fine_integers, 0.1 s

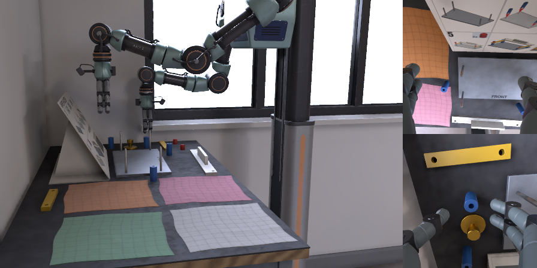R 437 -298 89, 0 0 -100, 0 100 0, 55, tips 0 -37 146, 12 35 147, -12 35 147. L 613 100 242, 0 0 -100, 0 -100 0, 126, tips 0 75 145, 12 -74 147, -12 -74 147. Base. Camera 598 1539 426, -21 -96 -19, -98 22 1
43681,-29792,8929,2,-31382,-25,5476,0,-3664,14559,1152,3522,14673,-1151,3522,14673,61262,9957,24165,-31403,-5,33,12610,0,7515,14544,1152,-7409,14653,-1151,-7409,14653,0,0,0

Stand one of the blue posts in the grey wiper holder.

43621,-29952,8686,-1,-31388,-17,5507,0,-3699,14581,1151,3563,14678,-1152,3563,14678,61251,9961,24173,-31403,-4,46,12610,0,7516,14543,1152,-7409,14653,-1152,-7409,14653,11,1,1
